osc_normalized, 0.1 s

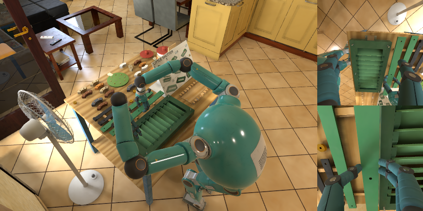R 560 58 87, 1 1 -100, -99 10 -1, 34, tips 0 -26 145, 12 25 146, -12 25 146. L 437 315 243, -2 -10 -99, 99 -11 -1, 126, tips 0 75 145, 12 -74 147, -12 -74 147. Base. Camera -60 744 1122, 39 -55 -74, -82 -57 0

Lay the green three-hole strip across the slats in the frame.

[-0.144, 0.006, 0.009, 0.000, 0.000, 0.000, 0.70, 0.000, 0.000, 0.000, 0.000, 0.000, 0.000, 0.000, 0.000, 0.000, 0.000, 0.000, 0.000, 0.000, 0.000, 0.000, -1.00, 0.000, 0.000, 0.000, 0.000, 0.000, 0.000, 0.000, 0.000, 0.000, 0.000, 0.000, 0.000]
